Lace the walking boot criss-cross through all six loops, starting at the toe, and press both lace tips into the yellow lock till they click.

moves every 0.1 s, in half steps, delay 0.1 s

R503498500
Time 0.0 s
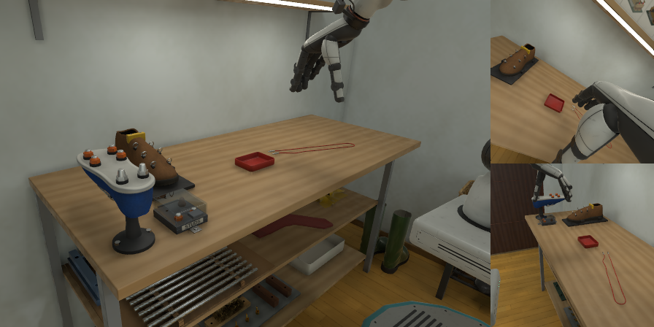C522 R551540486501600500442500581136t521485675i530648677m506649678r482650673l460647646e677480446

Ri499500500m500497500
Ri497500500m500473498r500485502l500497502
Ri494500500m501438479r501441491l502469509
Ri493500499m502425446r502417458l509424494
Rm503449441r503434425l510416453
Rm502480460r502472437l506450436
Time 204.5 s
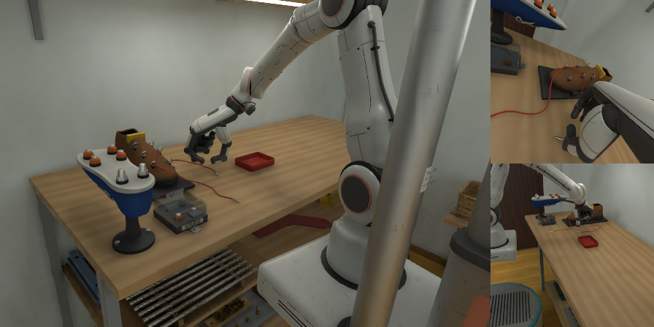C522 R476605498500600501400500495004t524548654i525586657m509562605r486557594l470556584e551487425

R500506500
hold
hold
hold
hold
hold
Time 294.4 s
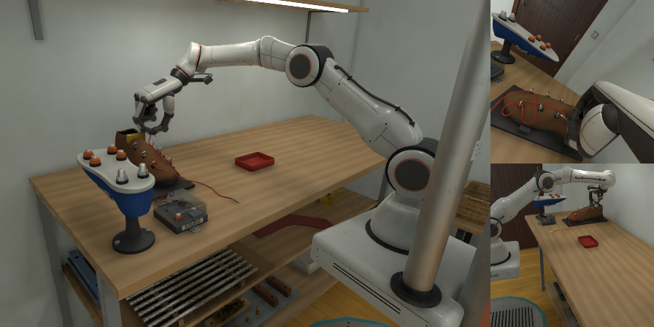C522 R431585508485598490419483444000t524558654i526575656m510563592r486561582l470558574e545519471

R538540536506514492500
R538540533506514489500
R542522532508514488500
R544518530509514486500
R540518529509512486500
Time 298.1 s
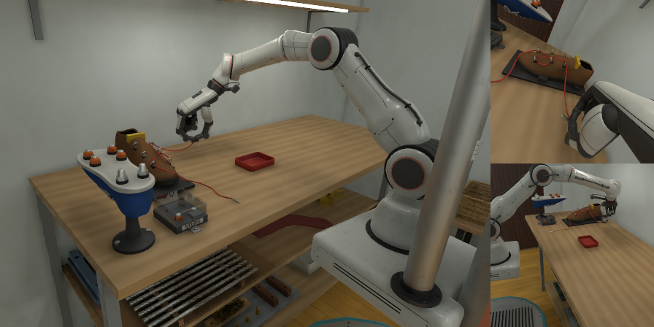C522 R457598532501600500404501471000t524558654i526576656m510563592r486561582l470558574e556510472

R450472454504506502500
R451468452506506503500
R453460451507504505500
R456458454508502503500
R458460454508502503500
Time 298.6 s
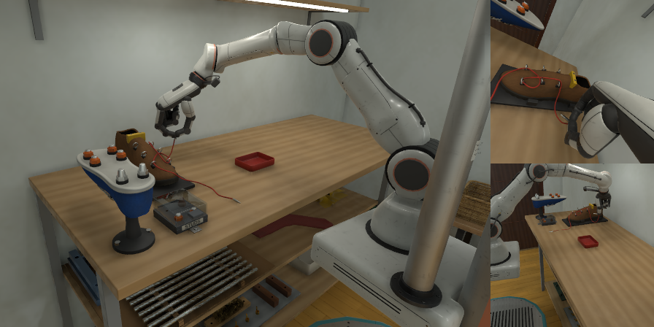C522 R443589520500600506403501475000t524558654i526576656m510563592r486561582l470558574e553507464

R458462454510502502500
R461466454511500501500
R461470454511498501500
R465474456514498501500
R467480455518496499500
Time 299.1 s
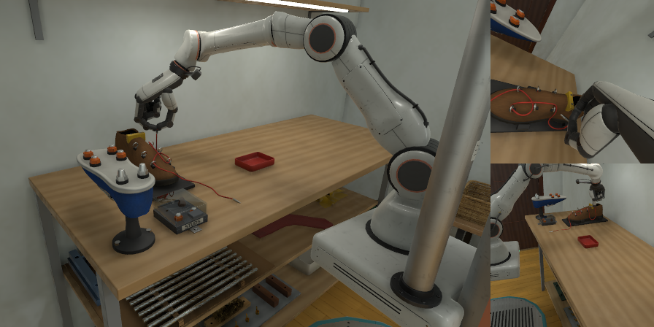C522 R432581508500599516403504475000t524558654i526576656m510563592r486561582l470558574e550504456

R471486453520494498500
R477492454520494498500
R481496452521492500500
R487502453523488498500
R495508456521486497500
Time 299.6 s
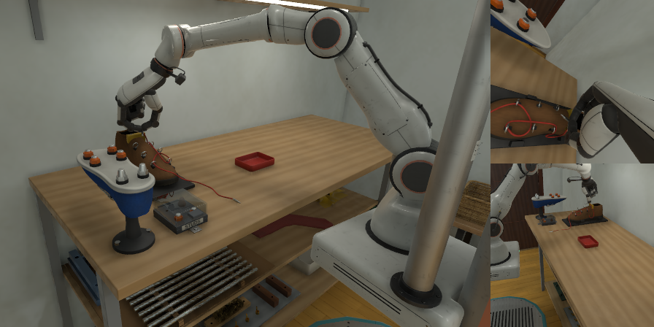C522 R425579497500594535406512469000t524558654i526576656m510563592r486561582l470558574e549501447

R503510462517484498500
R507512466513482499500
R511514471509480498500
R511512474509482498500
R509508481506486497500
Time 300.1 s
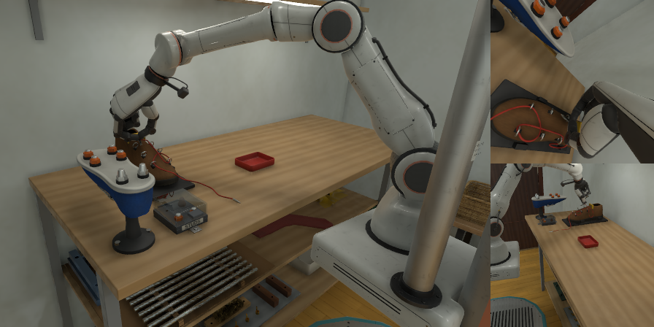C522 R426583488495588547412518456000t524558654i526576656m510563592r486561582l470558574e552498442

R508504488501492499500
R506500495500496500500
hold
R503498500
hold
hold
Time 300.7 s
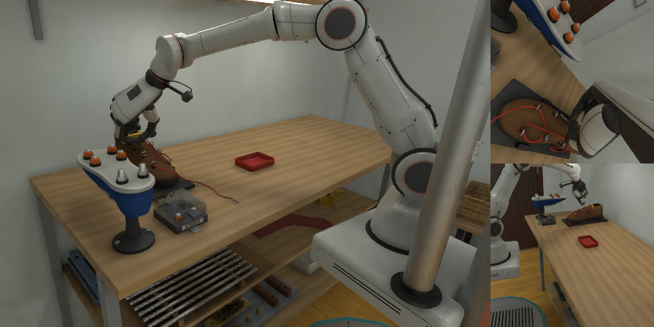C522 R426584487494588547414519452000t524558654i526576656m510563592r486561582l470558574e552497441

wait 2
R506504500507502505500
R506510500512504508500
R504510499508502506500
R504506499
hold
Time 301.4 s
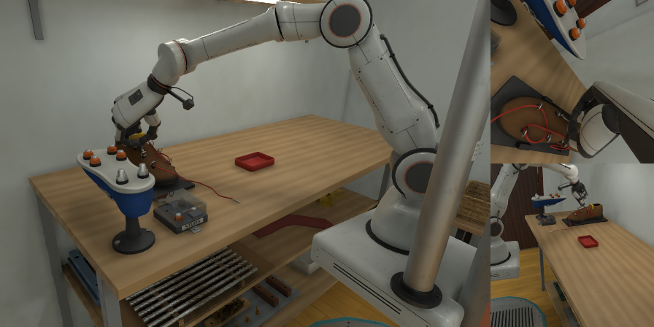C522 R426586487491585552413519455000t524558654i526576656m510563592r486561582l470558574e554496440

hold
hold
R503498497501500501500
R504500496
R505502493
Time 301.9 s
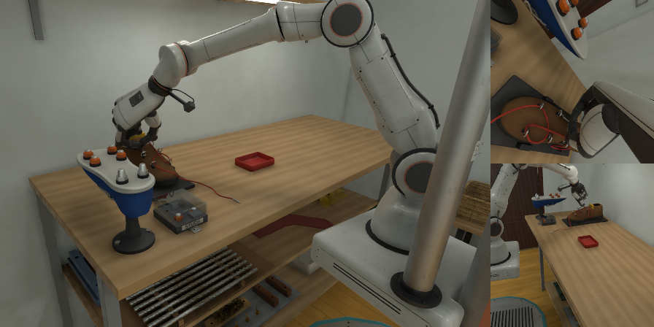C522 R427586487491584553413518455000t524558654i526576656m510563592r486561582l470558574e555495439

R506504492500498500500
R508506490
R509506489500500500500
R509504489499502499500
R509504492499504499500
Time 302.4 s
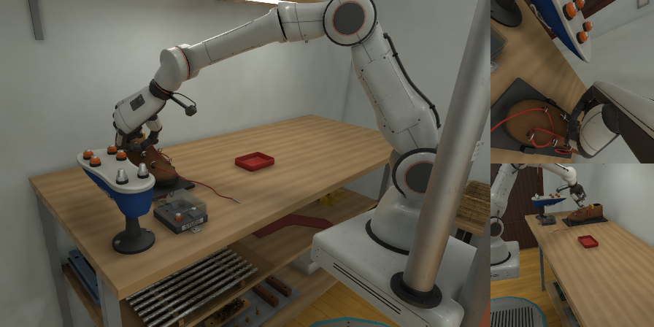C522 R428588484491585552413519455000t524558654i526576656m510563592r486561582l470558574e555495438

R507504493497504500500
R505504493497502500500
R504502496499502499500
R504502496499502499500
hold
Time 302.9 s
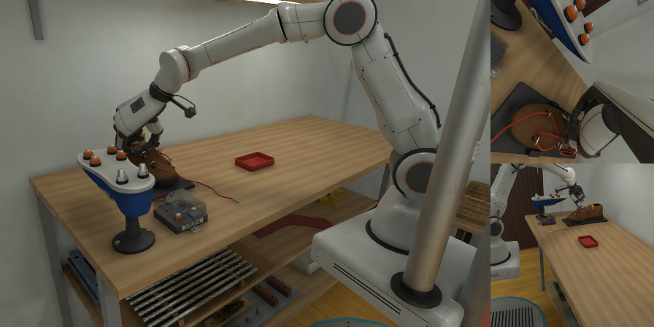C522 R429590483493586551412519457000t524558654i526576656m510563592r486561582l470558574e555495438

Rt501502499r500499500
Ri500498499m499500502r500499502l500499501
Rm499499503l500499502
hold
Rt500500499i500500499m500500503r499499503l501500502
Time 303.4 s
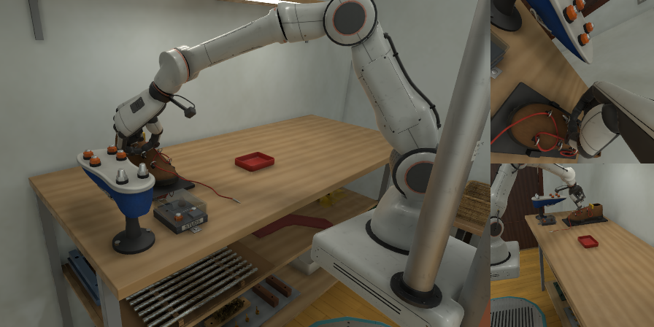C522 R429590483493586551412519457000t524558654i526576656m509562594r486560584l469557576e555495438

Rt500495500i499504500m500501505r500498507l500499502
Rt500492500i499507500m500500506r500500506l501497505
Rt501492501i499506500m500500504r500501505l501497505
Rm500500503r500500503
Rt500499500m500500503l500500502
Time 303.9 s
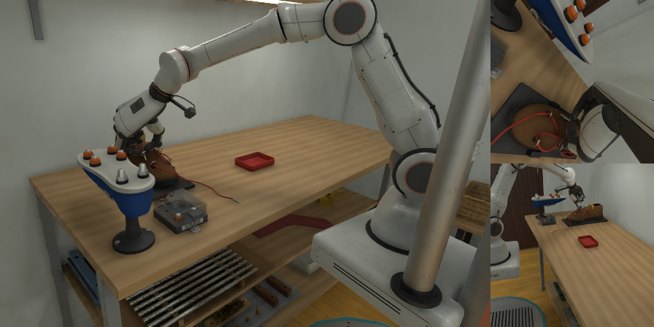C522 R429590482493586551412519457002t524550655i525583656m509562601r486559592l470554582e555495438

R503496500m500500503r500499501l500501502
Rm500500503r500499501
Rm500500503
hold
hold
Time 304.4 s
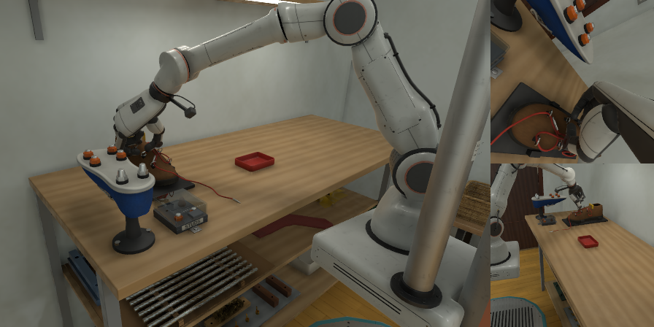C522 R429590483493586551412519457002t524550654i525584656m509562605r486557593l470555584e555494438

hold
hold
hold
hold
hold
